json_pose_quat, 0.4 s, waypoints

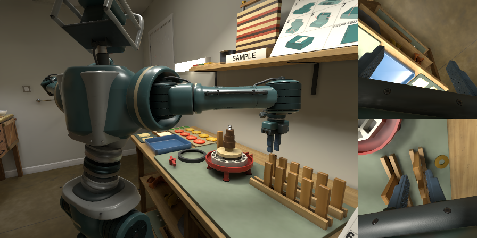R 499 -450 168, 0 0 -100, 87 -48 0, 30. L 302 359 353, 0 0 -100, 0 100 0, 110. Base. Camera -351 -561 461, 80 56 -20, 57 -82 -2
{"right": {"position": [0.499, -0.450, 0.168], "rotation": [0.002, -0.862, -0.508, 0.000], "gripper": 0.030}, "left": {"position": [0.302, 0.359, 0.353], "rotation": [0.000, -0.001, 1.000, -0.001], "gripper": 0.110}, "base": [0.000, 0.000, 0.000]}

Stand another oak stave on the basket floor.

{"right": {"position": [0.499, -0.450, 0.132], "gripper": 0.000}, "left": {"position": [0.301, 0.358, 0.353]}, "base": [0.000, 0.000, 0.001]}
